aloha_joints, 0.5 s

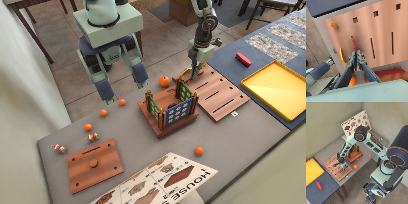R joints -23 46 15 110 -25 27 -35, 407 261 23, 0 0 -100, 100 0 0, 3. Torso joints 383. Base. Camera 804 -210 629, -50 29 -81, 54 84 -4
[-0.394, 0.804, 0.262, 1.917, -0.428, 0.474, -0.605, 0.02, 0.383, 0.000, 0.000, 0.000]

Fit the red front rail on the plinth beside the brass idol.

[-0.355, 0.705, 0.311, 1.937, -0.393, 0.556, -0.633, 0.00, 0.383, 0.000, 0.000, 0.000]
